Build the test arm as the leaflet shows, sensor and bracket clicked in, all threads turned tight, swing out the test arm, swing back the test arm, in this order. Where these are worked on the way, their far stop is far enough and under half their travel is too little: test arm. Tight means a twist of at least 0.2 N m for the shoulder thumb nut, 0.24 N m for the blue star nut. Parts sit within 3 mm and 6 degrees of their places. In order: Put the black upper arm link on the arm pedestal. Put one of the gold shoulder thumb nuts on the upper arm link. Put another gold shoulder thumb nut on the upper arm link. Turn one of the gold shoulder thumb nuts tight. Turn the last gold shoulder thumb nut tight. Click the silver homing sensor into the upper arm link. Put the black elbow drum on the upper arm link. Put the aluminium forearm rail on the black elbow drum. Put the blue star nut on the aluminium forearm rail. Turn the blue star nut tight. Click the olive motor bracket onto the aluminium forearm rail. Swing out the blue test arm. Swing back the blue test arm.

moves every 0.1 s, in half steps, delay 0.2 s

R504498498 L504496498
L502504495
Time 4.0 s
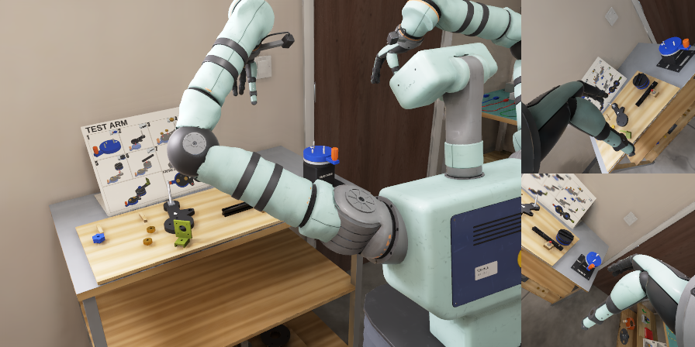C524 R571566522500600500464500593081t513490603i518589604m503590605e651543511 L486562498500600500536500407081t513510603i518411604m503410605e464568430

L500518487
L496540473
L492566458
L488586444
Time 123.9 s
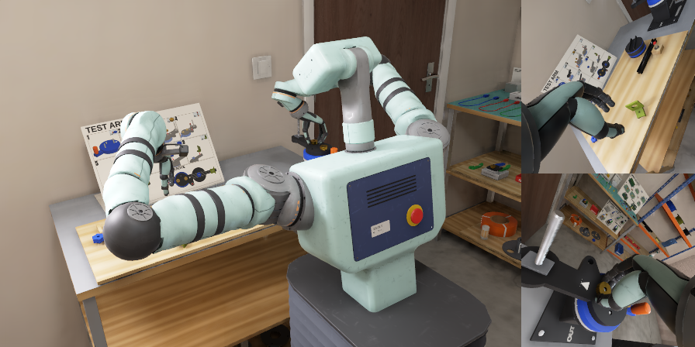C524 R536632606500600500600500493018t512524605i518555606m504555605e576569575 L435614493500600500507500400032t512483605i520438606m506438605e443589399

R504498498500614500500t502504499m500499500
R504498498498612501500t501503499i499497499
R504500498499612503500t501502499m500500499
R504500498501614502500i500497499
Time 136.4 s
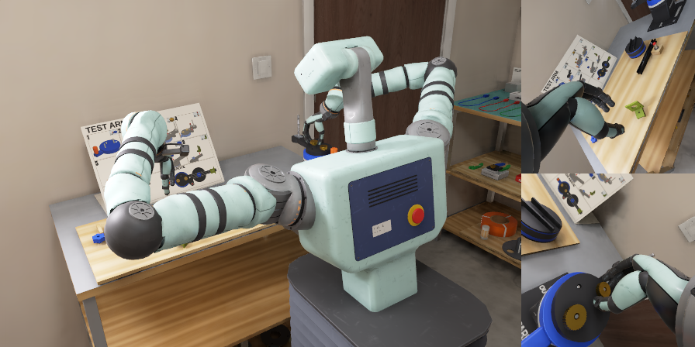C524 R536632606500600501427499568029t513519604i518560605m503560605e624572572 L435614493500600500507500400032t512483605i520438606m506438605e443589399

R502498499t500502500i500499500m500498500
Rt500504500i500496500m500496500
Rm500496500
Rt500503500i500496500m500496500
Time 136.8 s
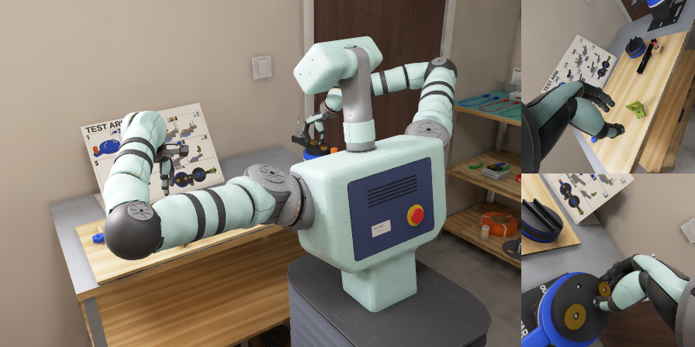C524 R536632606500600501427499569026t513520604i518559605m503559605e624573572 L435614493500600500507500400032t512483605i520438606m506438605e443589399

Rt500501500i499500500m501500500
Rt501506498i500497499m500499499
Rt501512497i500494498m500498499
Rt501513497i500493498m500497499
R502496499500508500500t501513497i499492498m500497499
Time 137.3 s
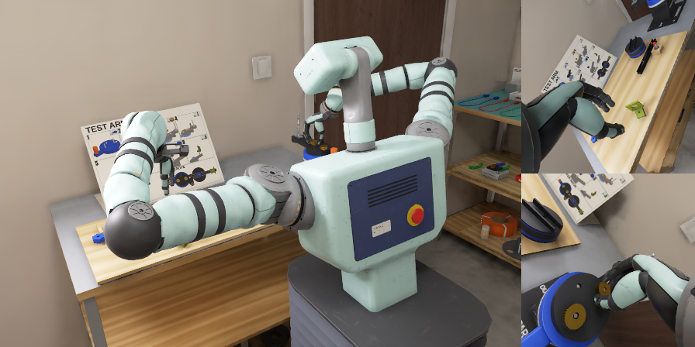C524 R536632606500600501427499569020t513523604i518556605m503555604e624573573 L435614493500600500507500400032t512483605i520438606m506438605e443589399

R502498499500548500500
R500498500500592500500i499491498m500497500
R498498501500612500500t502512497e415464510
R500498500500618500500
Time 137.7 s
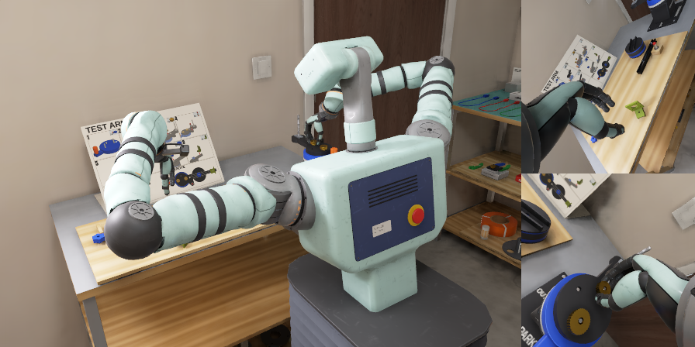C524 R536632606500600500456500590018t512524604i517555605m503554604e619570574 L435614493500600500507500400032t512483605i520438606m506438605e443589399

R500496500502618499500t503513496
R500498500502616499500
R502498499500616500500
R502498499500616500500
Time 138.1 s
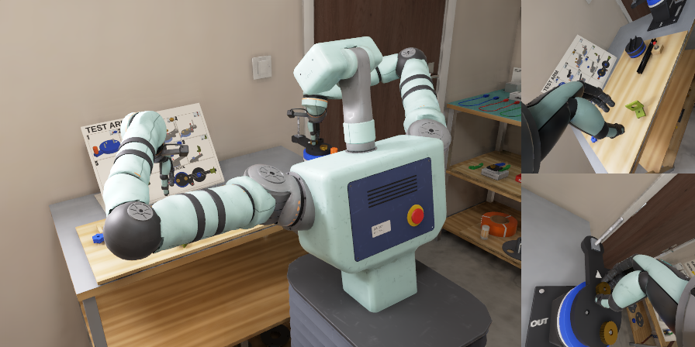C524 R536632606499600500541500591018t511524604i517555605m503554605e597564575 L435614493500600500507500400032t512483605i520438606m506438605e442589399

R502498499499616498500
R502498499499616498500
R502498499500616500500t504512497i500493498
R504498498500616500500
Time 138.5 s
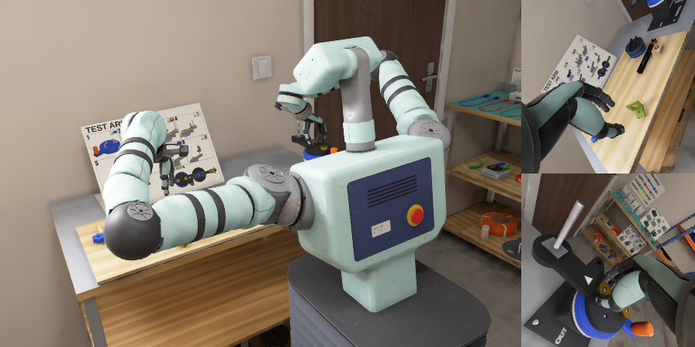C524 R536632606500600500597500526018t511524604i517555605m503554605e580567575 L435614493500600500507500400032t512483605i520438606m506438605e443589399

R504498498500616500500t504511497i500492498
R502498499501616502500
R504498498501616502500
R504498498499616503500
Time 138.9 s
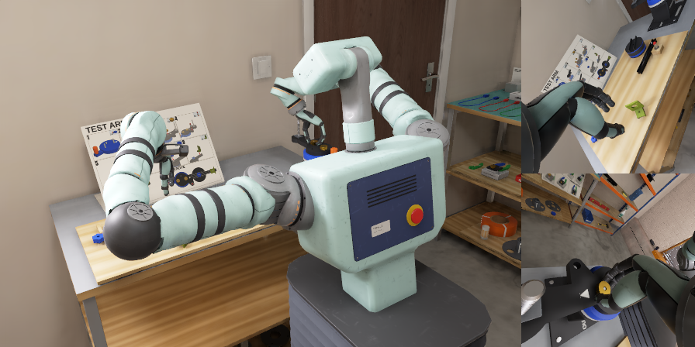C524 R536632606500600501582501442018t512525604i518556605m503554605e574574577 L435614493500600500507500400032t512483605i520438606m506438605e443589399

R504500498499616503500e564558535
R505500498499616503500t506510498i499493498
R506500499499616503500t507509498
R504498500499618503500m500499499
